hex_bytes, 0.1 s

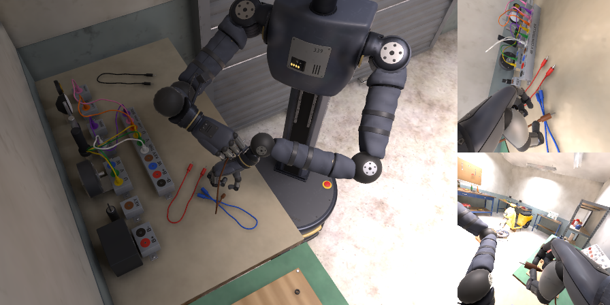R 26 867 611, 49 87 3, 66 -35 -67, 2, tips 17 34 106, 19 56 108, 7 46 62, -10 44 56, -22 42 51. L -19 1158 661, -11 89 -44, 97 -1 -25, 16, tips 17 -25 106, 17 -68 108, 6 -44 74, -10 -40 66, -21 -39 60. Base. Camera 1214, 0 82 57, 100 0 0

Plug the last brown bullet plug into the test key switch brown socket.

8018007FA800800800FFF80080080080080080080080080080080080080080080080F80387E800800800D54800800800800800800800800800800800800800800800800800800
